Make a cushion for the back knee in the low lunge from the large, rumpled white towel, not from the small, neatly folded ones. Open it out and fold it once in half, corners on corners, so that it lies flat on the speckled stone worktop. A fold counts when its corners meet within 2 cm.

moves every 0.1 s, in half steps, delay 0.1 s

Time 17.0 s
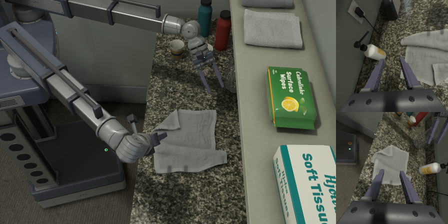C553 R489732400530571564593464497044e453687379 L547732447540571443409532475044e498687493

R506468499528526517500 L509468390471478510500
R506466499528526519500 L509466392469478510500
R506466499528524519497 L507466392469478510500
R506466497528522519495 L507466394469480510495
R506468497527520519500 L508468402473482509500
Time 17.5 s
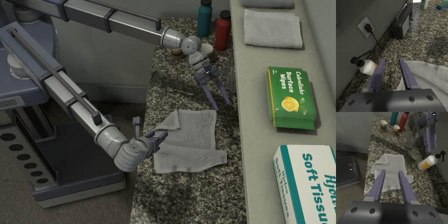C553 R491725399534560573594482471034e453687373 L549725421546560435413516453034e498687474

R504470498524518517500 L507470410475484509500
R504472498522516515500 L505472423477486509500
R502476498518514512500 L502474435479488509500
R502482500513508508500 L501480458487492506500
R500488502507504505500 L499488478
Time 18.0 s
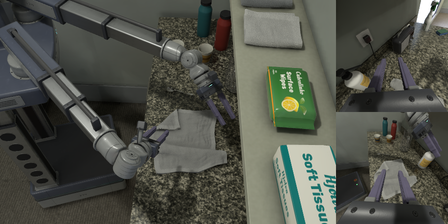C553 R492720398536552578591499458034e453687369 L550720403549552430418501443034e498687460

L502494498498500500500
L500496504
hold
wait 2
R498500502 L500498502
R498506502e500510500 L500506502e500510498
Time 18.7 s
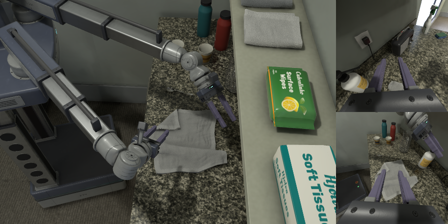C553 R492720398536551578591500458034e453687369 L550720402549551430418500443034e498687460

R500518502e500522498 L498518502e500522498
R500530502e500536498 L498530502e498536498
R500540502e500542500 L498540502e500542498
R498550502e500548502 L500550502e501548496
R498560502e500550504 L500560502e503550496
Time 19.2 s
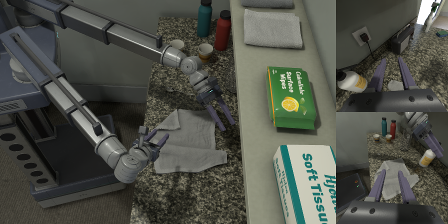C553 R492728398536551578591500458034e453695369 L550728402549552430418500443034e498695460

R498558502e500552502 L500558502e503552496
R500556502e500552502 L498556502e501552496
R500556502e500550500 L498556502e500550498
R498554502e500552500 L498554502e500552498
R498552502e500550500 L500554502e500550498
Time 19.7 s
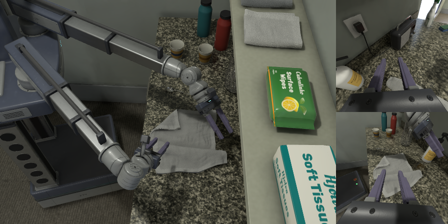C553 R492741398536553577591500458034e453708369 L550741402549553431418500443034e499708460

R498552502e500550498 L498552502e500550498
R500552502e500550500 L498552502e500550498
R500554502e500550500 L498554502e500550498
R500554502e500550500 L500554502e502550498
R498554502e500552500 L500554502e502552498
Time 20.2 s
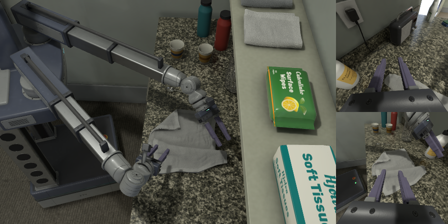C553 R492754398536553577591500458034e453720369 L550754402549553431418500443034e498720460

R498554502e500552500 L500554502e502552498
R498554502e500550500 L498554502e500550498
R498552500e500550500 L498552502e500550498
R498554502e500550500 L498554502e500550498
R500552502e500550498 L500552502e500550498
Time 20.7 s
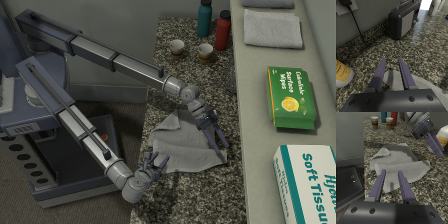C553 R492766398536553577591500458034e453733369 L550766402549553430418500443034e498733460

R500552502e500550500 L500552502e502550498
R500548502e500552498 L500548502e500552500
R498540502e498550496 L498540502e498550502
R498530502e498540496 L498530502e498540502
R498516500e500524496 L498516502e498524500
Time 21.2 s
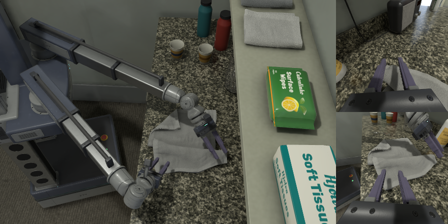C553 R492777398536551578591500458034e453745369 L550777402549551430418500443034e498745460

hold
hold
R500496502
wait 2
R498510502492500503500 L504510501504500503500
R497524504487500506500 L508524501511500509500
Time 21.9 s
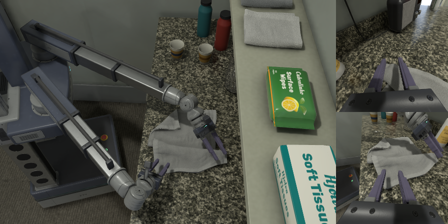C553 R492778398536551578591500458034e453745369 L550778402549551430418500443034e498745460

R497536504481500508500 L508536501518500512500
R498538502479500509500 L504538501520500514500
R498536500479500509500 L500534500518500512500
R498530502483500508500 L498530500515500510500
R498522502487500506500 L498522502511500509500
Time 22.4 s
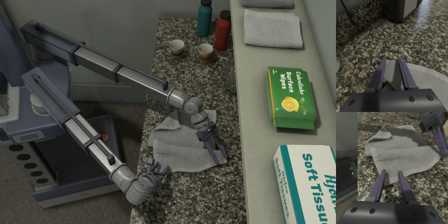C553 R491786398532565569591500458034e455745375 L552786402544565437418500443034e503745455

R500514502491500505500 L498516502509500507500
R500506502494500503500
R500502502498500500497 L498502500502500502497
R498498502498500500496 L500498502500500500496
R498498500500500500509 L500498502500500500509
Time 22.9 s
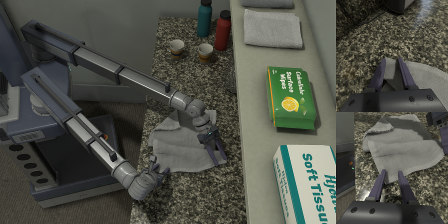C553 R492789398530569565591500458034e455746376 L551789402541569441418500443034e505746453

hold
hold
R500498502
hold
hold
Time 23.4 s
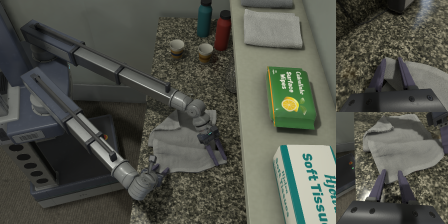C553 R491789398530570565591500458033e455745376 L551789402541570441418500443033e505745453

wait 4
L498496502
hold
hold
hold
L500492502498500498500
L498488502496500497500
L499490506496500497500
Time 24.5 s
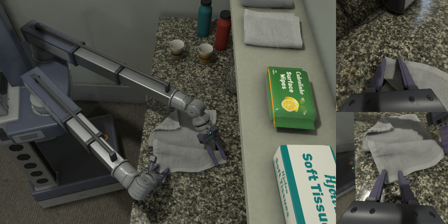C553 R491789398530570565591500458033e455745376 L551789402542569440418500443033e504745454

R500500502498500500500 L497496508
L499504506502500502500
L499508504506500503500
L500508502
hold
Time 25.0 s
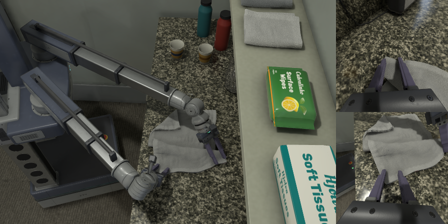C553 R491790398530570565591500458033e455746376 L551789403542569441418500443033e504746454

L500500502500500502500
hold
hold
R500498502498500500490 L500498500502500500490
R502498502498500500490 L498500500502500500490
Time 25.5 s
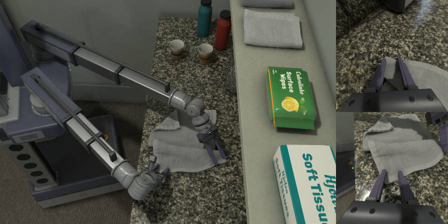C553 R491789398530570565591500458033e456746376 L551790403541570441418500443033e504746454

R504498501498500500490 L496500500502500500490
R506500503500500500490 L494500501
R506500503500500502490 L494498501500500500490
R506498503500500502490 L494498501500500500490
R506498501500500500490 L494498501500500502490
